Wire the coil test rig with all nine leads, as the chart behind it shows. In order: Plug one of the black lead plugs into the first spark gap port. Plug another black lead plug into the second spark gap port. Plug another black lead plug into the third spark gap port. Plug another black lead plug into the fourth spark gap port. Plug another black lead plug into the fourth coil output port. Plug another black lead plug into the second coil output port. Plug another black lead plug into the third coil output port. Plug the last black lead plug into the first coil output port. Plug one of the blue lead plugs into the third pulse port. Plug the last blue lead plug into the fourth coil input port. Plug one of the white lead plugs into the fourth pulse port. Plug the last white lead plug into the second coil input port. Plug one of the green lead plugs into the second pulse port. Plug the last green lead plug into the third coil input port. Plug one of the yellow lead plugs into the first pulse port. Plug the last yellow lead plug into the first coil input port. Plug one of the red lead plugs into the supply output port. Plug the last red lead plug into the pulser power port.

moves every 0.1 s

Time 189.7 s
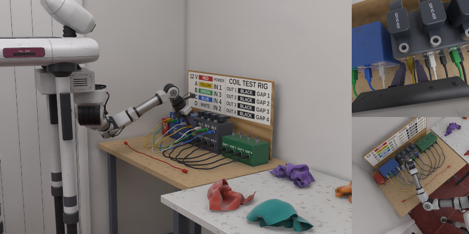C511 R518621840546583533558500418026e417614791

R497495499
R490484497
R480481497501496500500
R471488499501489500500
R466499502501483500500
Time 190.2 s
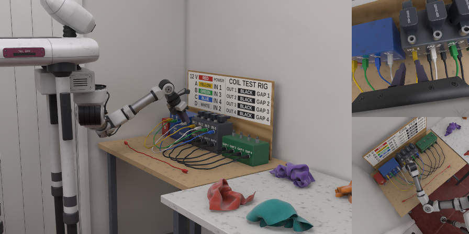C511 R509616839543582538565501424026e413614792

R464505504501480500500
R462509504501480500500
R459510504502480500500
R456511505502480500500e469504494
R454512505502481500500e461494496
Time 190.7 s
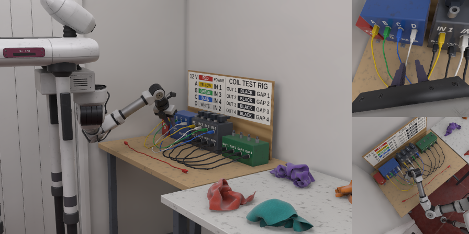C511 R489621841527580553588502452026e400619788

R452512505501481500500e459489496
R454512503501480499500e463488495
R456511503501480500500e465482496
R456511503501480500500e466481495
R455510504501480500500e468478495
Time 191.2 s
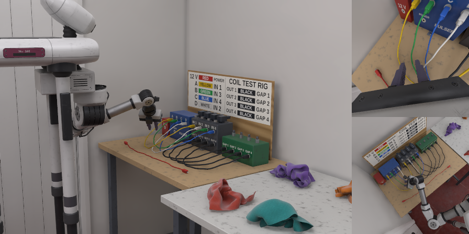C511 R465626843508579561599502485026e381612786

R455511503501480500500e469476494
R455511503501480500500e471474494
R456511502501481500500e473474493
R456510502501481500500e475472493
R456510502501480500500e479474493
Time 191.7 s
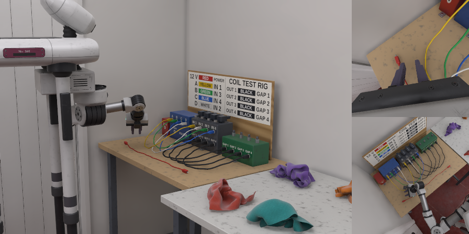C511 R443632844487577562598501519026e366599782

R460509501501481500500e483482493
R467508501501485500500e487485494
R478505500501490500500e493486497
R489502500500495500500
hold
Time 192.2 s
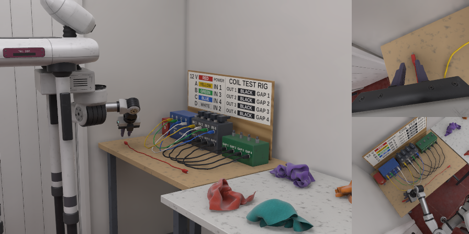C511 R431635844475576560592500538026e360592780

hold
hold
hold
R500510509500501500500
R500519516501502500500
R500523517
